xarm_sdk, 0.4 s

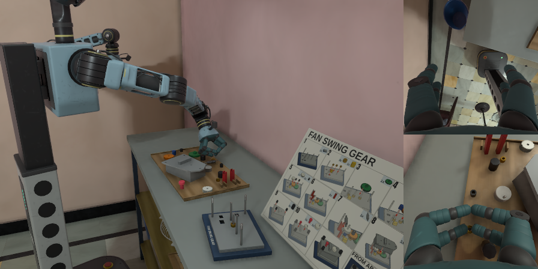R 538 -228 36, -5 -64 -77, -100 8 0, 0, tips 19 -7 109, 19 8 109, -19 9 108, -19 -13 108. L 342 336 297, 0 0 -100, 0 -100 0, 112, tips 19 66 131, 19 -66 131, -19 -66 131, -19 66 131. Base. Camera -239 -1246 555, 54 78 -31, 82 -57 -1
right.set_servo_cartesian([537.9, -228.1, 36.0, 179.9, -40.1, -94.4])
right.set_gripper_position(0)
right.move_thumb(18.6, -6.7, 108.6)
right.move_index(18.6, 7.6, 108.8)
right.move_middle(-18.6, 8.8, 108.3)
right.move_ring(-18.6, -12.6, 108.5)
left.set_servo_cartesian([341.9, 335.5, 297.1, 179.9, 0.1, 0.0])
left.set_gripper_position(850)
left.move_thumb(18.6, 66.1, 131.1)
left.move_index(18.6, -66.0, 131.1)
left.move_middle(-18.6, -66.0, 131.1)
left.move_ring(-18.6, 66.1, 131.0)
base.move(0.0, 0.0, 0.0)

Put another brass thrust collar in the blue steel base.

right.set_servo_cartesian([541.1, -220.1, 34.9, 180.4, -32.9, -107.9])
right.set_gripper_position(104)
right.move_thumb(18.6, -16.9, 109.7)
right.move_index(18.6, 16.6, 109.8)
right.move_middle(-18.6, 16.9, 109.3)
right.move_ring(-18.6, -17.7, 109.4)
left.set_servo_cartesian([341.8, 335.5, 297.1, 179.9, 0.1, 0.0])
base.move(0.0, -0.2, 0.0)
